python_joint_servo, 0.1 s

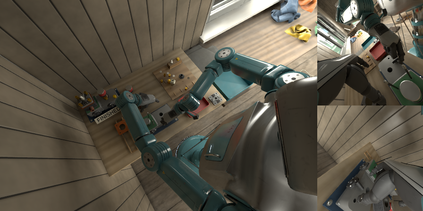R joints 64 29 -96 112 28 -55 30, 400 -8 123, 23 -11 -97, 43 90 0, 46, tips 16 5 125, 15 88 125, 6 44 74. L joints 68 -2 -50 38 80 -88 -85, 517 1 181, 0 0 -100, 41 91 0, 68, tips 15 10 124, 15 -103 124, 6 -44 74. Torso joints 405. Base. Camera 292 211 993, 21 -28 -94, -84 -55 -3
right.servo_j([1.124, 0.498, -1.669, 1.955, 0.486, -0.955, 0.517])
right.gripper.move(0.046)
right.move_thumb(0.016, 0.005, 0.125)
right.move_index(0.015, 0.088, 0.125)
right.move_middle(0.006, 0.044, 0.074)
left.servo_j([1.183, -0.028, -0.870, 0.662, 1.394, -1.533, -1.490])
left.gripper.move(0.068)
left.move_thumb(0.015, 0.010, 0.124)
left.move_index(0.015, -0.103, 0.124)
left.move_middle(0.006, -0.044, 0.074)
torso.move(0.405)
base.move(0.000, 0.000, 0.000)

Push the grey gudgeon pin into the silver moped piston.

right.servo_j([1.080, 0.427, -1.752, 2.033, 0.145, -1.184, 0.580])
right.gripper.move(0.031)
right.move_thumb(0.015, 0.017, 0.125)
right.move_index(0.014, 0.076, 0.125)
right.move_middle(0.006, 0.043, 0.074)
left.servo_j([1.183, -0.029, -0.870, 0.660, 1.393, -1.532, -1.491])
left.move_middle(0.006, -0.043, 0.075)
